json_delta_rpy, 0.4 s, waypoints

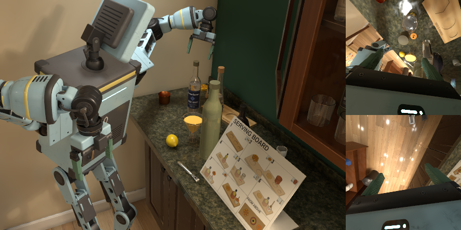R 366 -338 1241, 0 0 -100, 0 100 0, 110. L 160 623 1236, -5 -35 -94, 96 23 -14, 103. Base. Camera 979 -876 1891, -46 72 -52, 83 55 2

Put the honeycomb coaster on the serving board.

{"right": {"position": {"x": 0.1, "y": -0.1, "z": 0.5}, "rotation": {"roll": 0.0, "pitch": -0.1, "yaw": 0.0}}, "left": {"position": {"x": -15.8, "y": 133.3, "z": -63.1}, "rotation": {"roll": 1.9, "pitch": 15.4, "yaw": -7.5}, "grip": 0.91}}
